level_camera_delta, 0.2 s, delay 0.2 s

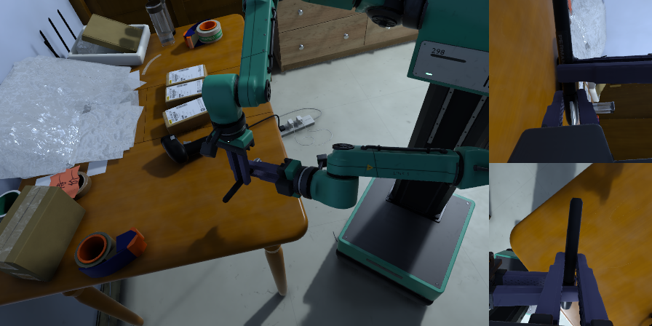R -106 600 438, 0 99 -17, -84 9 53, 14. L -86 609 471, -82 24 52, -14 -96 23, 17. Camera 729, -13 77 62, 99 17 0

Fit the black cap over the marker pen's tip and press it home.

R501501502501500500486 L501501502500500501483
